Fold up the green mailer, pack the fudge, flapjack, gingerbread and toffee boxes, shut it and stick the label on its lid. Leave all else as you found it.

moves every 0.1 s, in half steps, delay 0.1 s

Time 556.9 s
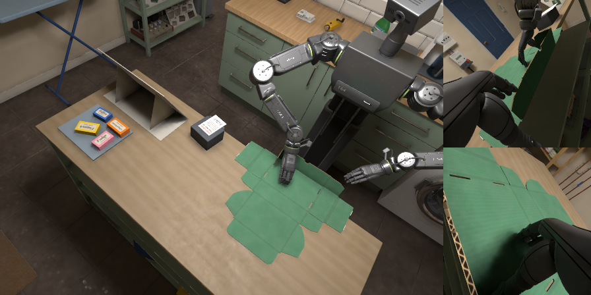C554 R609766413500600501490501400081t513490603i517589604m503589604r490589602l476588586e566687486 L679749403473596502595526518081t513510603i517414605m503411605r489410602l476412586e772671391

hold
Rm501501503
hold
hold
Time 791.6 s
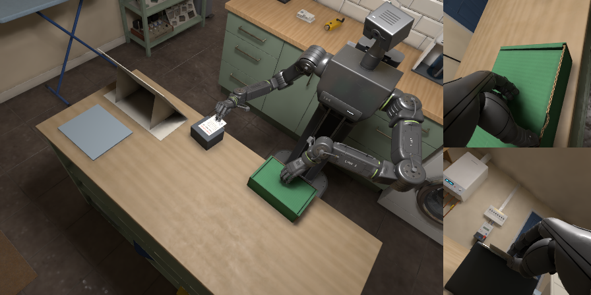C554 R529750473454548425465413466000t513535603i519544605m505546605r492533551l482533545e618748553 L606747400520598499595481523064t513498605i518422605m504422605r490425602l477426592e688694373

R500496500 L502502502t500497499i500506500m500506500r500506500l500504500
R500486498 L502492502t500491499i500512500m500511500r500512500l500510500e498484498
R498474498r500501498l500501499 L504482494502506500500t500490500i500513500m500512500r500512500e506474495
R498466498 L509472483502518504500t500488500i500513500m500512500r500510500
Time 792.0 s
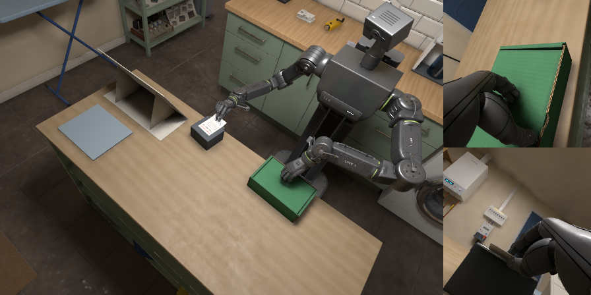C554 R529748472454549426464413465000t513535603i519544605m505544604r492534549l482533544e617747554 L606746400521598499595480522048t513491604i518431605m504431605r490435602l477435593e688692373

R500454498 L514470471503530508500t500492500r500502500
R500442498 L519472461505538512500i500502500m500501500r500501500l500501500
R506430504 L520472453505544514500t500501500i500501500m500502500r500501500l500501500
R515422513i498491496r499501499l500501499 L520474451505546514500t500497500i500504500m500503500r500503500l500503500
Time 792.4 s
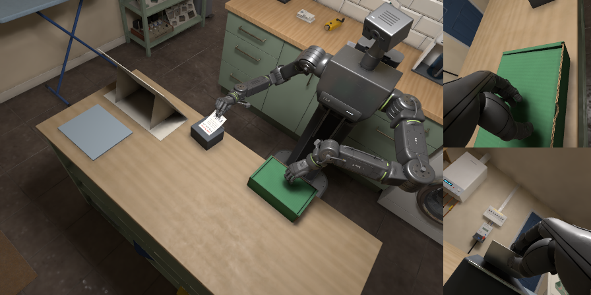C554 R528740472454549426464413465000t513536603i519544605m505544604r492534548l482534544e613742560 L608742394516599498599484504034t513484604i518437605m504437605r490439602l477437592e696690371

R529420514 L520474449505546516500i500502500m500502500
R548424508 L520474449505546516500t501488498i500506499m500503499
R562440483498500502500 L522476450505546516500t500499500i499500500m500501500
R573464446496500502500 L520476447505546514500t500495499i500503500m500503500
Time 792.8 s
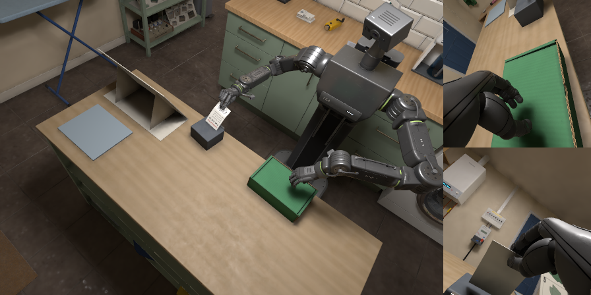C554 R534728473454549426464413465000t513536603i519544605m505544604r491535547l482535543e611733569 L611738386507600498597493478023t513477604i518442605m504441605r490441602l477439592e704690370

R575482416494498500500e473502488 L518480455505538514500t499503501i500499501m500501501
R577492398494498500500e462518469 L511484469503528510500
R577496394e458526454 L507492483m500499500
R579496392496498500500t501513495r500501500e454532444
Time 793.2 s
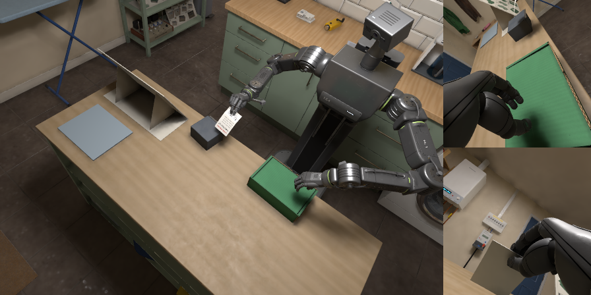C554 R546726458454547424464412468000t513536603i519544605m505544604r491535547l482535543e606734566 L613735380500600500592500461026t513479605i518441606m504442606r490441602l477439592e707691370

R581496392496498500500e455540432
R581496392494496500500e460548419
R579496392e471554407
R579496390496496500500
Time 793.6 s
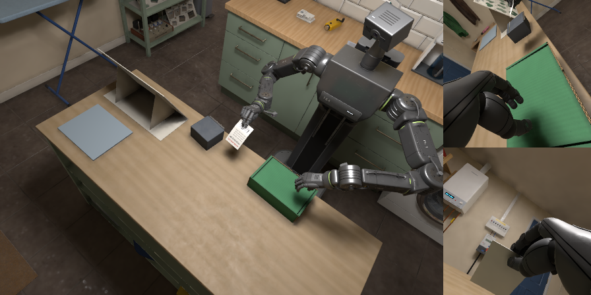C554 R558726441455545423464412470000t513536603i519544605m505544604r491536547l482535543e600742554 L613735380500600499592500460026t513480605i518441606m504441605r490441602l477439592e707691370

R579496390496496500500
R581496390496496500500
R581496390494496500500e526554378
R581496390e538550375 L502498502
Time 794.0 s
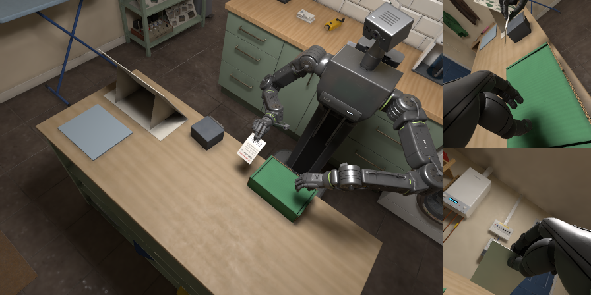C554 R570726423455543421464411472000t513536603i519544605m505544604r491536547l482535543e600751536 L613735380500600499592500460026t513480605i518441606m504441605r490441602l477439592e707691370

R579496394
R574498402496498500500
R567502413
R565506421
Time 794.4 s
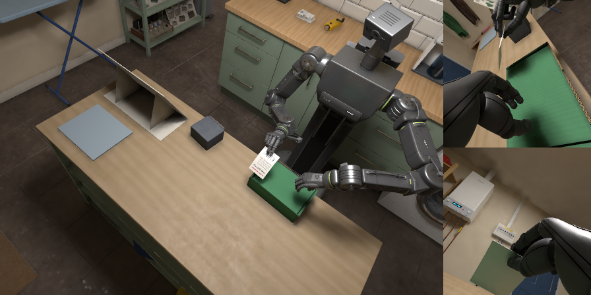C554 R581726407456541421464411474000t513536603i519544605m505544604r491536547l482535543e608757518 L613735380500600500592500460026t513480605i518441606m504441605r490441602l477439592e707691370

R562506427e518504425
R560506429e496494427
R549504442e481490440
R531504464
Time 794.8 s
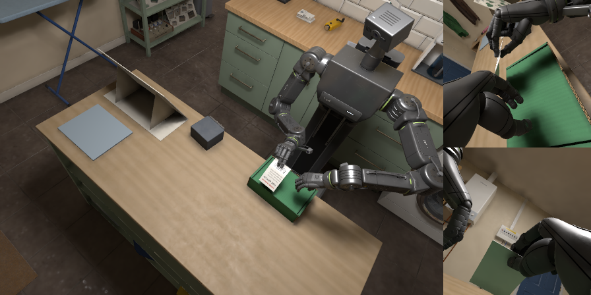C554 R590727395456541420464410474000t513536603i519544605m505544604r491536547l482535543e609757507 L613735380500600500592500460026t513480605i518441606m504441605r490441602l477439592e707691370

hold
R506500497500498500500
hold
hold
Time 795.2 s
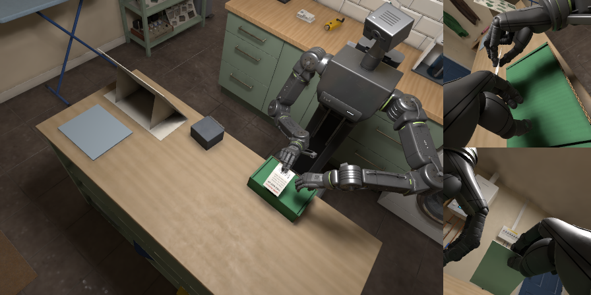C554 R592727393456541420464410474000t513536603i519544605m505544604r491536547l482535543e608756505 L613735380500600500592500460026t513480605i518441606m504441605r490441602l477439592e707691370

hold
Rt500513495i498490496m500494497
R500498504
R500498506
hold
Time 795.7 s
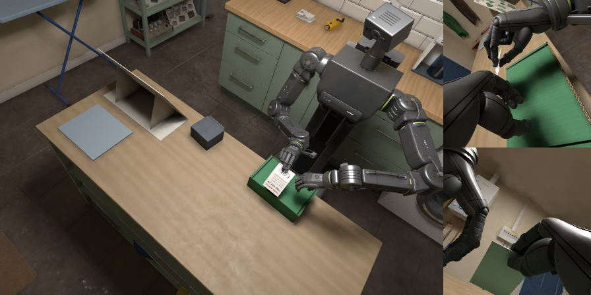C554 R592727393457541420464410474000t512535604i519543605m506544604r491536547l482535543e608756505 L613735380500600500592500460026t513480605i518441606m504441605r490441602l477439592e707691370

L500498502
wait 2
R507506509e492498505
R515514517e495500514
R520518524500502500500 L500498504
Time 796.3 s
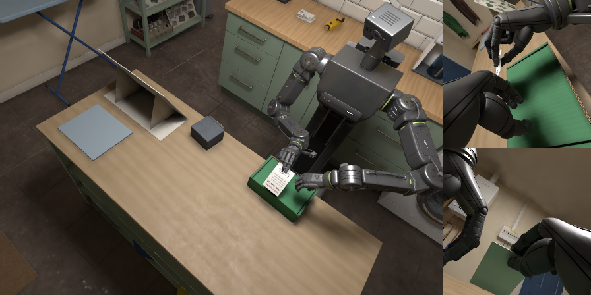C554 R593727393456541420464410474000t512535604i519543605m506544604r491536547l482535543e608756506 L613735380500600500592500460026t513480605i518441606m504441605r490441602l477439592e707691370

R524520526
R524522526
R522524524 L498500504
R520528524502500498500 L487502513
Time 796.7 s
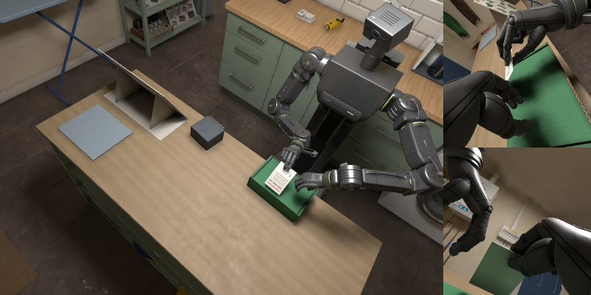C554 R596731397456541420464410474000t512535604i519543605m506544604r491536547l482535543e610757510 L613735380500600500592500460026t513480605i518441606m504441605r490441602l477439592e707691370

R518528522 L472508524
R516530521504500496500 L448514544e448502504
R514530519506500497500 L429522560e425506508
R514532519506500495500 L420528566e421508512
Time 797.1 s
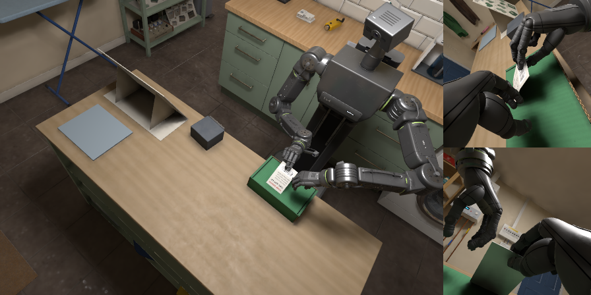C554 R599736400456543421463411472000t512535604i519543605m506544604r491536547l482535543e612758514 L608736384500600500592500460026t513480605i518441606m504441605r490441602l477439592e700692371

R513532517509500493500 L427536564
R513530515509500493500 L444544550
R511528513509500493500 L463550535
R509528511509500493500 L482546521
